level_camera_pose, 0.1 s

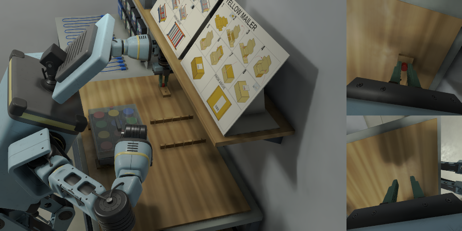R -54 1077 987, 0 100 1, -96 0 -30, 32. L 38 1166 1729, 1 100 -1, 96 0 29, 16. Base. Camera 1208, 5 62 78, 100 -8 0
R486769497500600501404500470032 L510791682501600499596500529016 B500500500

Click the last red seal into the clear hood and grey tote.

L509788682501600499596500529000
